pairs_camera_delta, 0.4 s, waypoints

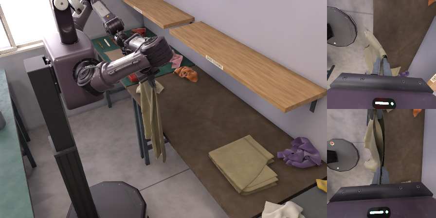R -55 -124 1576, 25 55 80, 82 -55 13, 4. L -122 -197 1683, 42 75 52, 82 -55 13, 6. Base. Camera 1176, -7 -80 -59

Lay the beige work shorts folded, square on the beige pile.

R: position x=+73 y=+78 z=+99 rotation rx=+3.5 ry=+4.6 rz=-6.0 grip=-4 | L: position x=+73 y=+78 z=+100 rotation rx=+3.4 ry=+4.0 rz=-5.7 grip=+1 | base forward=+0 left=+0 turn_left=+0.0
